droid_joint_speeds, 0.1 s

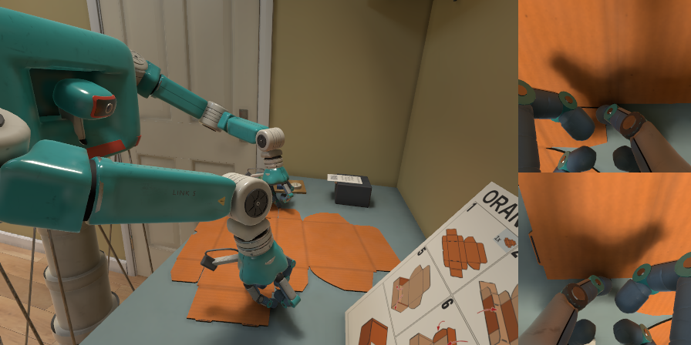R joints 63 32 -75 68 67 -58 -1, 571 -149 13, 24 14 -96, 57 78 26, 7, tips 0 -1 123, 20 0 91, 0 20 91, -20 0 91. L joints 46 41 -52 79 58 -73 -3, 538 255 13, 19 -9 -98, -71 67 -20, 5, tips 0 -1 123, 19 0 91, 0 -19 91, -19 0 91. Torso joints 494. Base. Camera 606 -529 373, -16 94 -30, 98 18 2

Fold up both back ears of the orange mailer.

[-0.07, 0.13, 0.06, 0.18, -0.03, -0.08, 0.42, 0.93, 0.000, 0.000, 0.000, 0.000, 0.000, 0.000, 0.000, 0.000, 0.000, 0.000, 0.000, 0.000, 0.02, -0.08, 0.03, -0.07, 0.06, -0.02, 0.08, 0.94, 0.000, 0.000, 0.000, 0.000, 0.000, 0.000, 0.000, 0.000, 0.000, 0.000, 0.000, 0.000, 0.000, 0.000, 0.000, 0.00]
